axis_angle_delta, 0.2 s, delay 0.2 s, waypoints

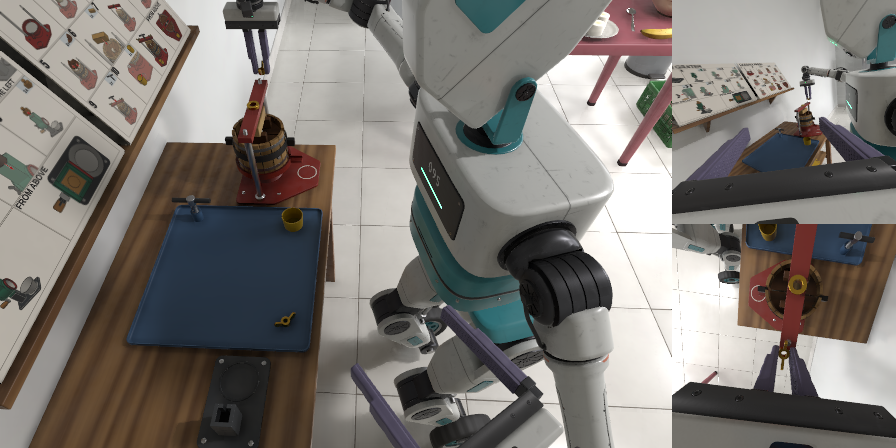R 387 -613 274, 0 0 -100, 96 -28 0, 20. L 291 280 416, 35 -93 -7, -94 -35 -3, 128. Base. Camera 410 475 918, -12 -62 -78, -98 22 -2

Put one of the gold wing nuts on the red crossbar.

right position: 0.8 0.9 -0.4; rotation: -0.75 0.04 0.66 0.5; gripper: 0.0
left position: 0.0 -0.1 0.0; rotation: -0.09 0.02 1.00 0.1
base: 0.0 0.0 0.0
